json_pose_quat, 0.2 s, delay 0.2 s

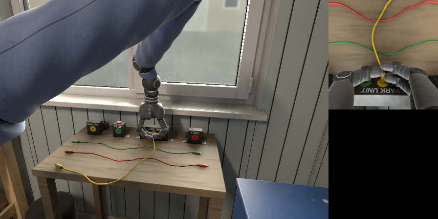R 657 -636 32, 6 -2 -100, 34 94 0, 0, tips 0 -13 159, 15 2 160, -15 12 161. Base. Camera -171 -557 467, 93 -15 -34, -15 -99 2
{"arm": {"position": [0.657, -0.636, 0.032], "rotation": [0.030, 0.171, 0.985, -0.003], "gripper": 0.000, "thumb": [0.000, -0.013, 0.159], "index": [0.015, 0.002, 0.160], "middle": [-0.015, 0.012, 0.161]}, "base": [0.000, 0.000, 0.000]}

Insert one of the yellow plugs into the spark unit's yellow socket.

{"arm": {"position": [0.667, -0.639, 0.033], "rotation": [0.031, 0.171, 0.985, -0.003], "thumb": [0.000, 0.010, 0.143], "index": [0.015, -0.016, 0.147], "middle": [-0.015, -0.009, 0.148]}}
